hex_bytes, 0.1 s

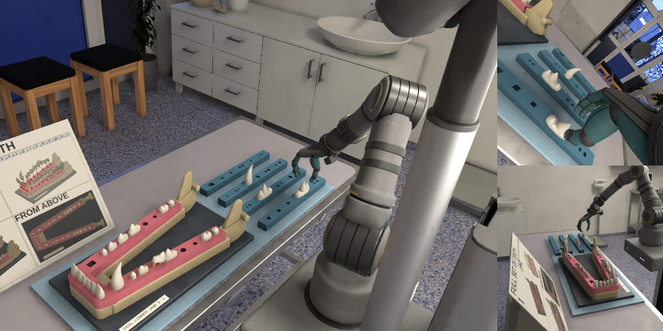R 208 707 1064, 0 100 0, -77 0 63, 33, tips 13 17 104, 20 62 105, 6 62 105. Base. Camera 1608, 4 54 84, 100 -7 0

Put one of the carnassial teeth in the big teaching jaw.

80880D8737EF7E982197C800800800800800800800800800800800800
